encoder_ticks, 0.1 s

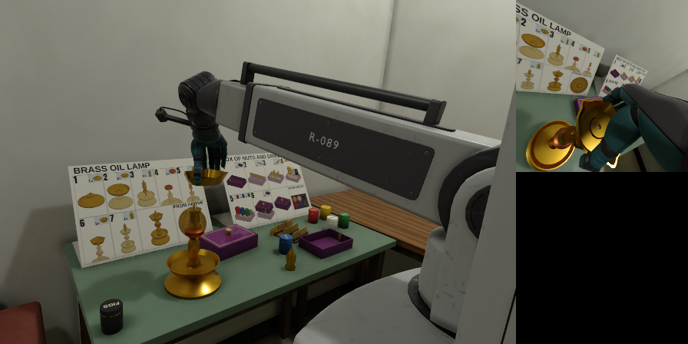R joints -17 99 57 -28 -75 51, 657 110 299, -1 0 -100, 85 -53 -1, 93, tips 14 -11 121, 22 105 119, 4 106 123, -12 99 119, -28 98 100. Torso joints 694. Base. Camera -84 381 493, 84 -49 -22, -49 -87 6
1854,3177,57,1729,1191,2624,93,14,-11,121,22,105,119,4,106,123,-12,99,119,-28,98,100,694,0,0,2048

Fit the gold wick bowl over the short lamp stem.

1830,3176,66,1723,1180,2645,86,13,-3,121,19,98,121,6,97,124,-12,99,120,-28,98,100,694,0,0,2048
